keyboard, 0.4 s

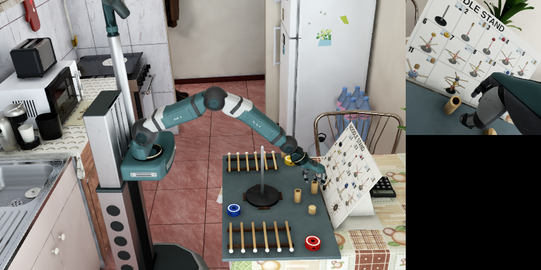R 401 1097 1446, 4 99 13, 95 0 -30, 27, tips 15 18 124, 15 76 125, 6 44 74. Base. Camera 1192, -4 50 87, 100 8 0

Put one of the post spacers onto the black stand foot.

> d7 f27 w21 q2 x1
